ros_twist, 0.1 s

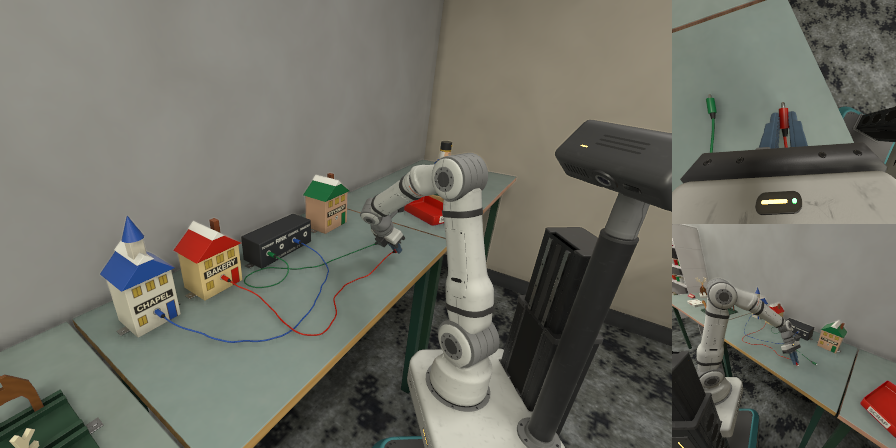R 151 -450 55, -48 -35 -81, -58 82 -1, 13. Base. Camera 421 657 673, -4 -90 -42, -100 3 2

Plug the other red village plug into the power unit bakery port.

twist: {linear: {x: 0.115, y: -0.028, z: 0.014}, angular: {x: 0.01, y: -0.03, z: 0.71}}
gripper: {position: 0.000}
cmd_vel: {linear: {x: 0.000, y: 0.000}, angular: {z: 0.00}}
